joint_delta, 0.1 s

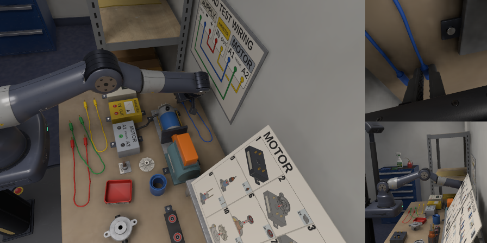R joints -2 81 23 27 79 80, 722 123 15, -5 44 -90, -99 -11 0, 11. Torso joints 541. Base. Camera 430 -483 765, 28 53 -80, 94 -31 12

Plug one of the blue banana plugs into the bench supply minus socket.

R500498502500501500489 B500500500
